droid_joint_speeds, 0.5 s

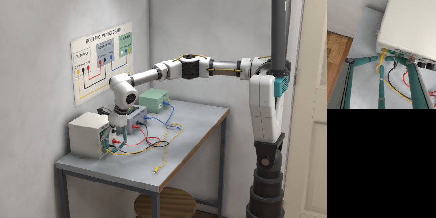R joints 94 -7 -95 56 -106 76 -14, 664 203 46, 35 1 -94, -17 -98 -7, 25, tips 0 -19 199, 15 10 199, -17 11 199. Torso joints 303. Base. Camera -356 1669 914, 42 -83 -36, -89 -45 -1

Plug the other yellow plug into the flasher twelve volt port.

[0.01, 0.01, 0.00, 0.04, 0.00, 0.01, 0.03, 0.83, 0.000, 0.000, 0.000, 0.000, -0.001, 0.000, 0.000, 0.000, 0.000, 0.000, 0.000, 0.000, 0.000]
